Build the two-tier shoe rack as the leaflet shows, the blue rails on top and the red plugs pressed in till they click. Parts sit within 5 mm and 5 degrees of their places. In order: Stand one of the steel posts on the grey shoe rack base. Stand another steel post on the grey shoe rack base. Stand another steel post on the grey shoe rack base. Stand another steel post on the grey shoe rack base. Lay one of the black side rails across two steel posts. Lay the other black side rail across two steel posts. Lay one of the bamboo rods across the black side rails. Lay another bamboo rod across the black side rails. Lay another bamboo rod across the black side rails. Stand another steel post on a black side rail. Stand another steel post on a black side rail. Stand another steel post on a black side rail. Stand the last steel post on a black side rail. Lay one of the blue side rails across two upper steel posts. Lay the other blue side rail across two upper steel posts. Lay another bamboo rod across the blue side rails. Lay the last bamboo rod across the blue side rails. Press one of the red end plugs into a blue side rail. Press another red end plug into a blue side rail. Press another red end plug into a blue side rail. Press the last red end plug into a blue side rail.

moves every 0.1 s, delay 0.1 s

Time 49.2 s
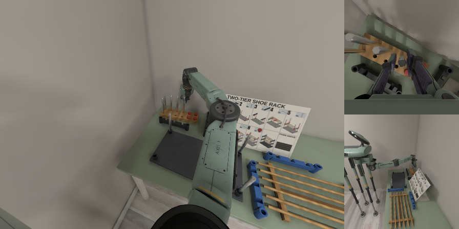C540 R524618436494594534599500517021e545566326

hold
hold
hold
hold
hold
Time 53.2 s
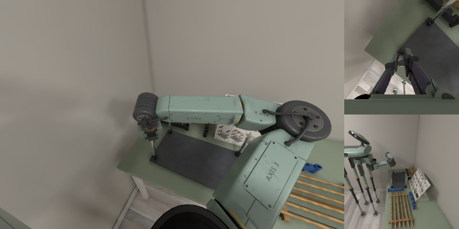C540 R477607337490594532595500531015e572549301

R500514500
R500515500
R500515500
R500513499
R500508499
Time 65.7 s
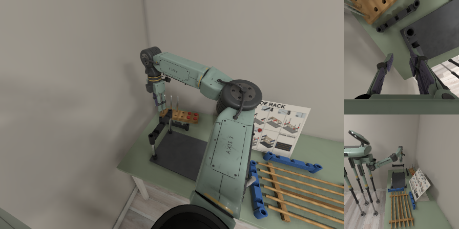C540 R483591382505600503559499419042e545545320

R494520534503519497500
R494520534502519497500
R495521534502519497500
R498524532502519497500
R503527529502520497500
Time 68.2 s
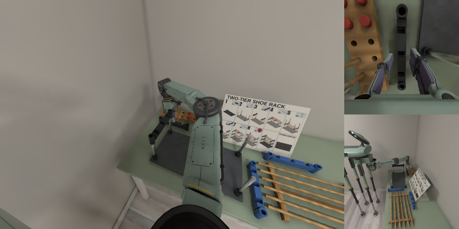C540 R503635405520598492463500407042e533565331

R500527499
R500518500
R500509500
hold
hold
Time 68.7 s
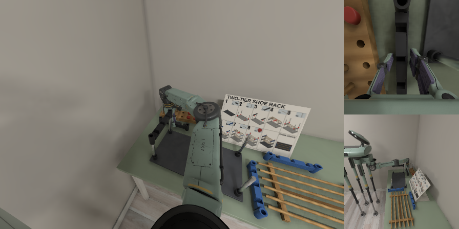C540 R504646405519598492463500407042e534571331

R500500500500500500460
R500501500500500500460
R500501500500500500460
R500500500500500500462
hold
hold
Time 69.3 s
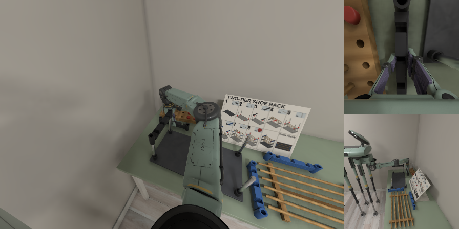C540 R504646405519598492463500407026e534571331

hold
hold
hold
hold
R500487500500498500500
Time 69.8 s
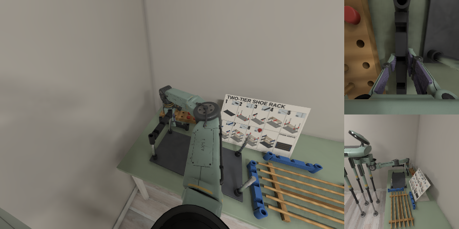C540 R504646405519598492463500407025e534571331

R500472500500495500500
R500456501500491500500
R500449500500488500500
R500443500500486500500
R500442500500485500500
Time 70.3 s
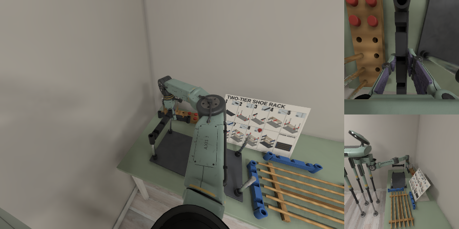C540 R504631405520598495474500403025e536562330

R501443500500486500500
R501442500500486500500
R506444497499486500500
R513447493499485500500
R525457486500486500500
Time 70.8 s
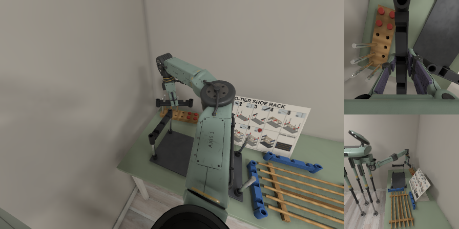C540 R505601404521598500500500400025e536548325

R535469479500486500500
R544482474500486500500
R548494472499486500500e549498468
R549502471499486500500e551510469
R549505471499486500500
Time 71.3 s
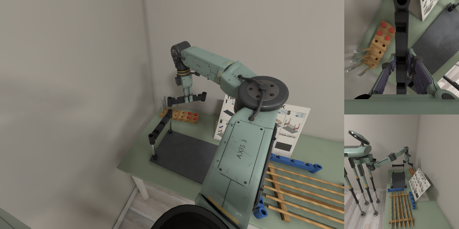C540 R525587392520598507528501404025e554539311

R549506469499486500500
R546506467499486500500
R544506465500486500500
R542505462500486500500
R540505459499485500500
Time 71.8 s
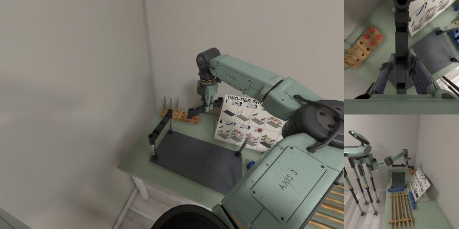C540 R550590375518598512552500415025e576543290

R537505458499486500500
R535506455499486500500e525516447
R532505453499486501500e521517446
R528505453499486501500
R527505452499486500500
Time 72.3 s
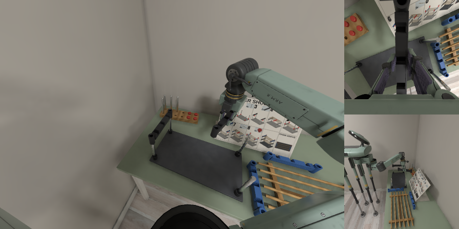C540 R568592352514598516573501431025e590549262

R526506450499486500500e506511440
R525506451499486500500e501510443
R524505451499486500500e499516444
R522504456499488501500
R518504464499490500500
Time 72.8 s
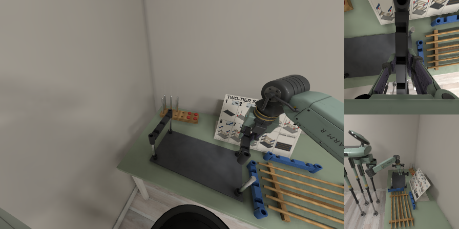C540 R581595326510598519588500452025e593556232

R512503476499493500500
R506501488
R503500496500499500500
hold
hold
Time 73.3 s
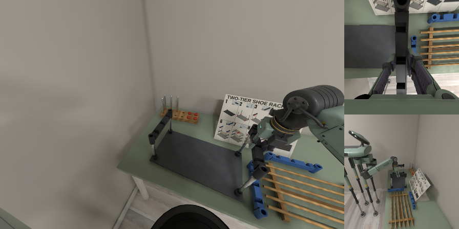C540 R585596317509598519592500460025e591562220

R499503500
R499507500
R499511500
R500513500
R500514500
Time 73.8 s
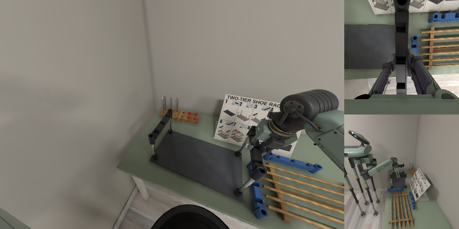C540 R585599318509598519592500460025e592563219

R500515500
R500515500
R500513500
R500508500
hold
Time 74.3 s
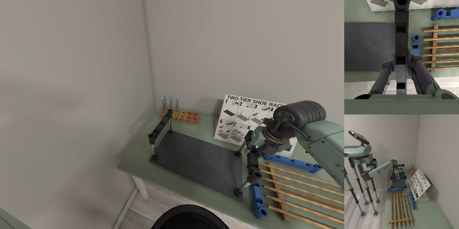C540 R585607318509598519592500460025e592567218

hold
R500501500500500500516
hold
hold
hold
hold
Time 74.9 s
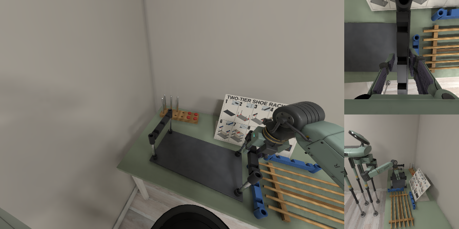C540 R585607318509598519592500460038e592567218

hold
R500498500
R500489500
R501478500
R504468499499495501500
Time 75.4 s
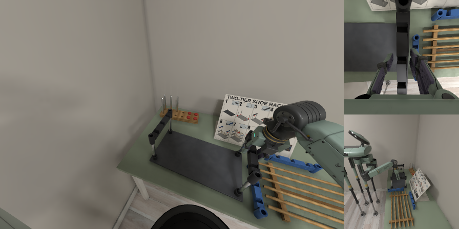C540 R585606318509598519592500460042e592566218

R508466499498489501500
R519475498498485501500
R529487498498482500486
R535500497498481500500
R536507496497481500500e500499500
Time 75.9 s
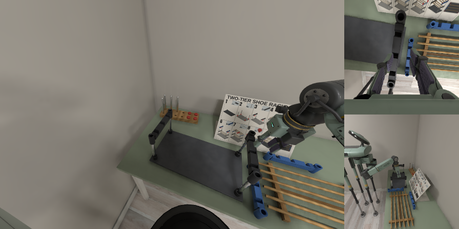C540 R592592317504598518598500478041e592562221

R536511496497482500500e499496499
R536512496498482499500
R535514496498481499500
R534515496498481499500
R534515497497481499500e503505509
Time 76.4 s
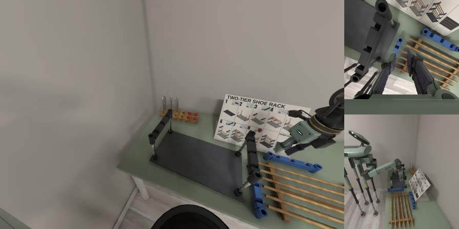C540 R611597315498599514599500512028e593564222

R535514497497481499500e501495509
R534513497498481498500e501494509
R535513496498481498500
R535514496498481498500
R535515496498481498500
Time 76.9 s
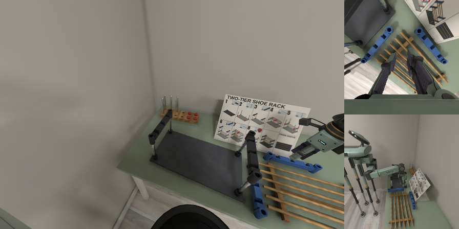C540 R629605313495600509589500545028e594565228

R535514497498481498500
R535514497498481498500
R534514497499481497500
R534514496499481497500
R535514497499481497500
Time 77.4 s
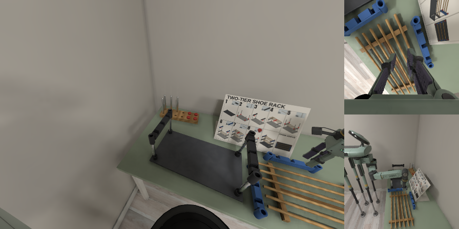C540 R647612311495600504569501572028e596568238

R535514498498481497500
R534513497499482497500
R530512497499484497500
R525510498499487497500
R517509500499491497500
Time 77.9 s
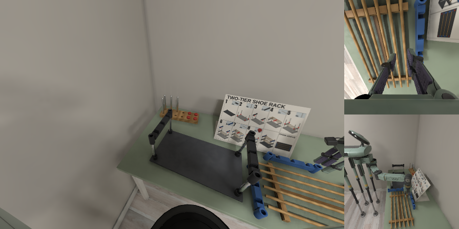C540 R665619309498600501542500591028e596570252

R509508500500495498500
R503507500
R501506501
R500505501
hold
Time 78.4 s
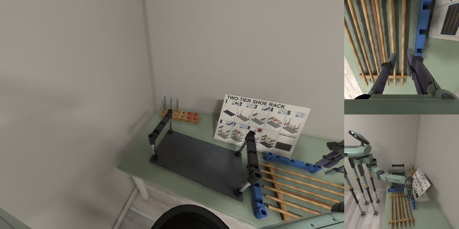C540 R669623309500600500534500594028e596572256

hold
hold
R501511501
R501524502
R501538502
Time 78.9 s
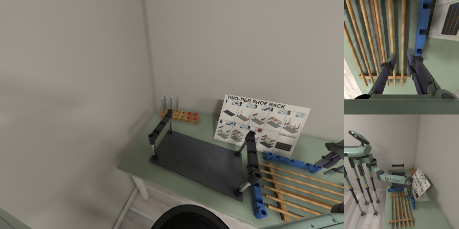C540 R669625309500600500534500594028e596573256

R501543502
R500540501
R500532501
R500524500
R500515500
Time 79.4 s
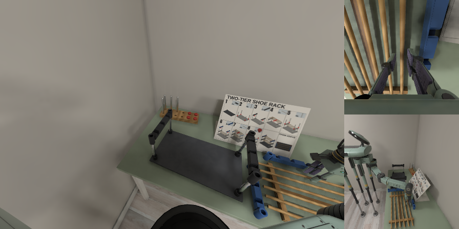C540 R670645309500600500534500594028e597582257

R500508500
hold
hold
R500500500500500500472
hold
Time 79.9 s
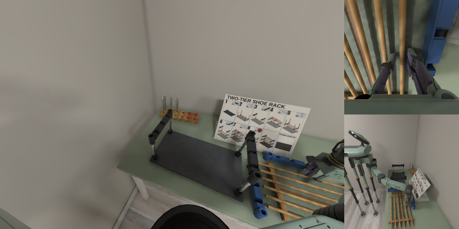C540 R670649310500600500534500594028e596584257

hold
hold
hold
hold
hold
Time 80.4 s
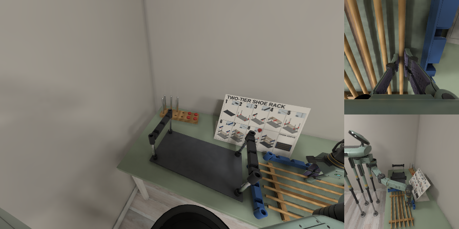C540 R670649310500600500534500594011e596584257

hold
hold
hold
R500487500
R500473500
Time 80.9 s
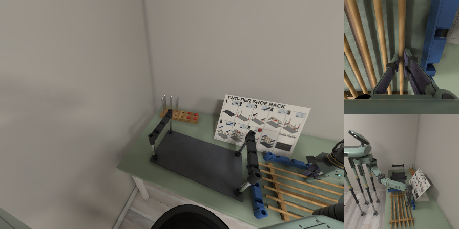C540 R670649310500600500534500594010e596584257

R500458500500501500500
R500450500
R500445500500501500500
R499445501
R495445502
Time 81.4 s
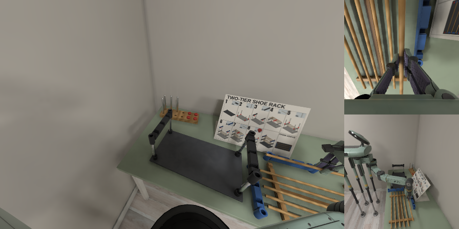C540 R670625310500600500535500594010e596574257

R490446503
R480451506500501500500
R471457510
R462467512
R454475515
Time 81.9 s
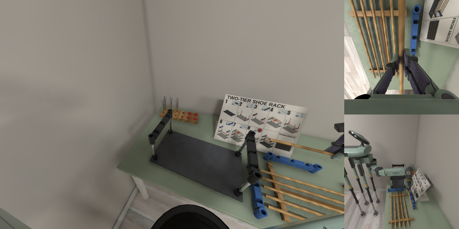C540 R660600313501600500536499593010e595560255

R450484516500501501500
R449488517e497488484
R447491518e496486488
R446491518
R447491518500501502500
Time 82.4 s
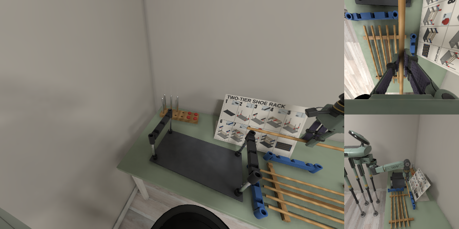C540 R634591321501600500537500593010e593553244

R448491517
R448491518
R447491518
R448491518500501501500
R449492518
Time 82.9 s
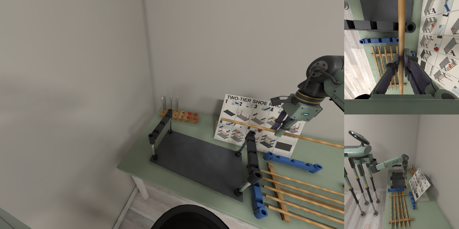C540 R607586330501600500538500593010e592549244

R448491519
R448491518
R447493518501501500500e497495520
R447497518e498499522
R449503518e496497524
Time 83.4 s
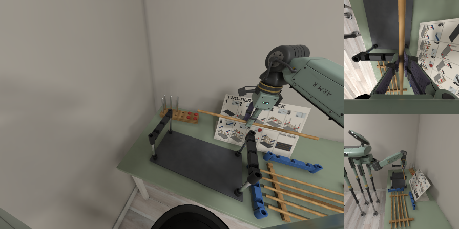C540 R580582340501600500539499592010e590544252

R449507519500500501500
R449513520
R453518519500501501500
R457524518
R462525517
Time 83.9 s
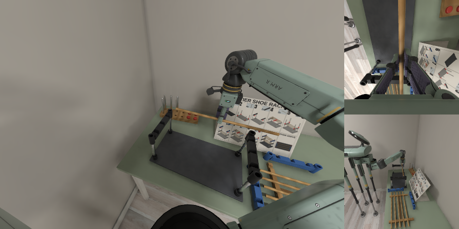C540 R554588350500600500540500592010e587543266

R471521513
R479515509
R490507504
R497502502
R500500500
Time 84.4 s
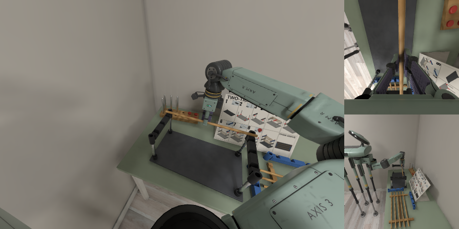C540 R542597355500600500540500592010e585545275

hold
R500501500
R499505501501500501500
R498510501501500503500
R499513500
R500512500
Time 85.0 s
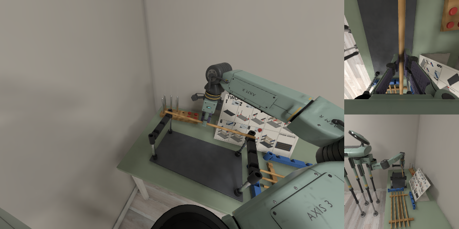C540 R542599355498600501540500592010e586546275

R501509499
R503507498
R503508499500500499500
R500509500500500498500
R498509501499500498500
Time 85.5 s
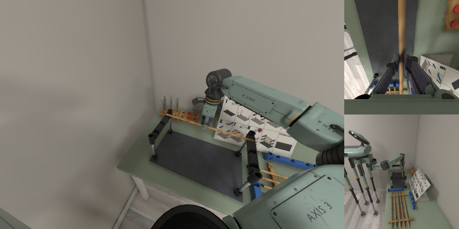C540 R543604355498600501540500591010e587549274

R498508501
R500505501500500499500
R500502500
hold
hold
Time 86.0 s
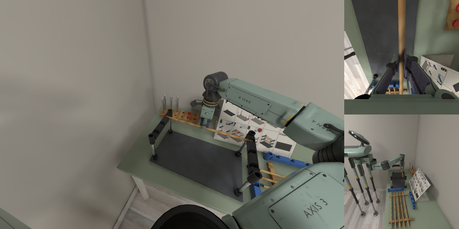C540 R542607355500600501540500591010e587549276

R500501500499500500517
hold
hold
hold
hold
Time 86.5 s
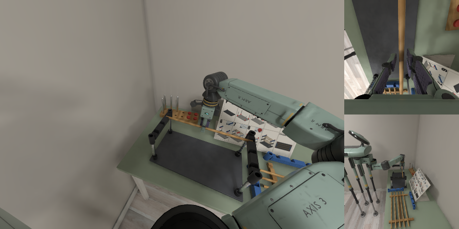C540 R542607355500600500540500591028e586549276

hold
R500498500
R501487500
R503476500
R515469503
R530469507
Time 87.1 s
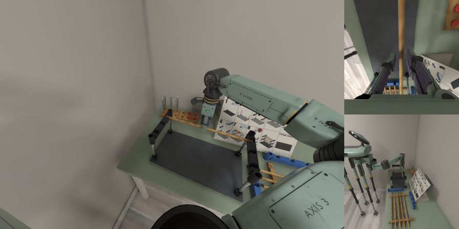C540 R543602355500600500540500591027e586547276

R545480510
R550496511500499500500
R554506512
R554509512
R554510509500499499500
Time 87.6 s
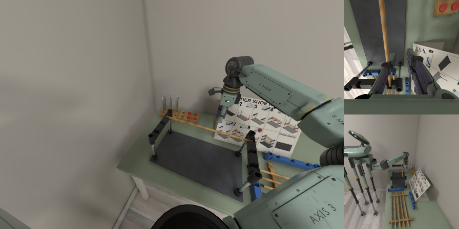C540 R564594360499600500540500592027e587548273

R554511506
R556512501
R554513496
R554513489501499499500
R551512483
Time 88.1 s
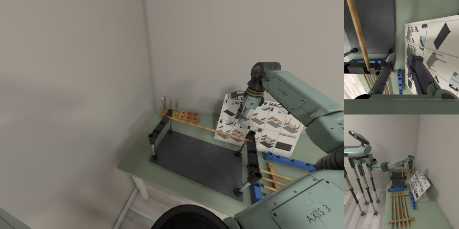C540 R590599362499600499539501592027e589554273

R548512477
R546512472
R544512467500499500500
R542512463
R539511462
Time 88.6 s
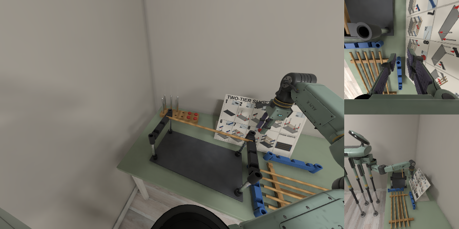C540 R616606351500600500538500593027e593558263

R538512462500499499500
R538512461
R538511461
R538511462
R539512460
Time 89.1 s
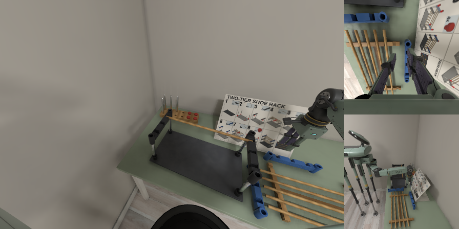C540 R638612329500600500536500593027e595562250

R538512461500499500500
R538511462
R537510463
R533510466499499499500
R526509473
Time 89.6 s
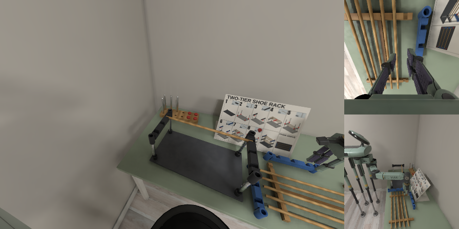C540 R658618309499600501535500594027e596566243

R518508482
R510507491
R503507497
R500506500
R500505500
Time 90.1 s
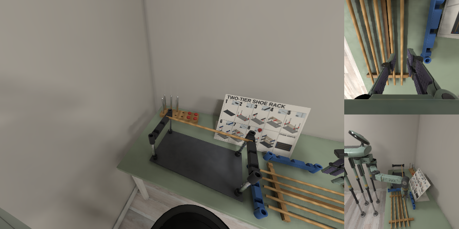C540 R666622300500600500534500594027e596569243

hold
hold
hold
R500511500
R500524500
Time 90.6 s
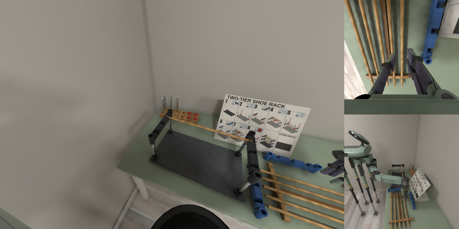C540 R666624300500600500534500594027e596569243

R500538500
R500542501
R500540500
R500533500
R500522500
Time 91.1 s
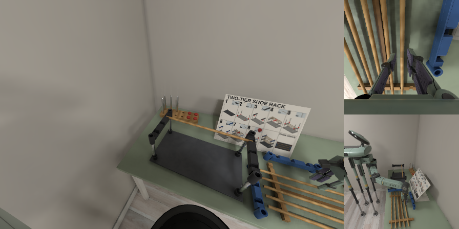C540 R666641300500600500534500594027e597578242

R500516500
R500508500
R500503500
R500500500
R500500500500500500473
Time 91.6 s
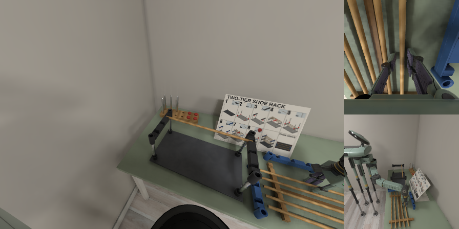C540 R666649300500600500534500594027e597581242

hold
hold
hold
hold
hold
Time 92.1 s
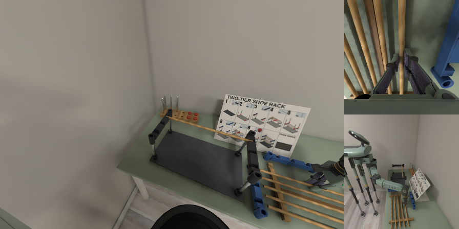C540 R666649300500600500534500594011e597581242

hold
hold
hold
hold
R500487500
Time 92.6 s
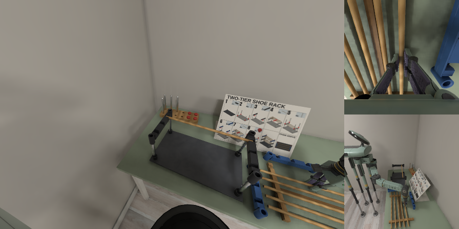C540 R666649300500600500534500594010e597581242

R500473500
R500458500
R500450500500501500500
R500444500
R499444500
